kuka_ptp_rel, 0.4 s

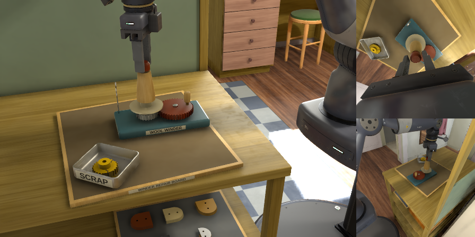R joints 13 41 52 0 87 -155, 599 -123 174, 0 0 -100, -61 -79 0, 36. Torso joints 458. Base. Camera 846 663 499, -34 -80 -50, -92 40 -2

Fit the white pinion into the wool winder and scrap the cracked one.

PTP_REL {A1 0.00, A2 0.10, A3 -0.20, A4 0.00, A5 0.26, A6 -10.46}
